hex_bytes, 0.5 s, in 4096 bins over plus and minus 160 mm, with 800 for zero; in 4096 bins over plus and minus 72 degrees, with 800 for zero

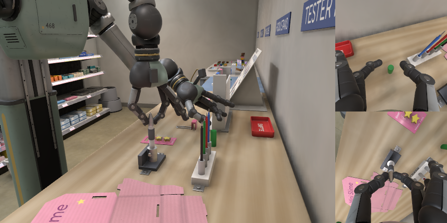R -49 188 596, 0 100 0, 94 0 33, 7, tips 0 -13 144, 23 87 141, 0 11 145, -23 86 141. L 129 228 704, 58 59 -57, -70 0 -71, 40, tips 0 30 145, 23 -101 130, 0 -28 146, -23 -101 130. Camera 1134, -1 27 96, 100 3 0

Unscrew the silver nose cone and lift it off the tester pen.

7FC80280780A80319CFFF8007F180E8007AB82580081B80E8007AA82B8018057FE800800800AE1800800800800800800800800800800800800
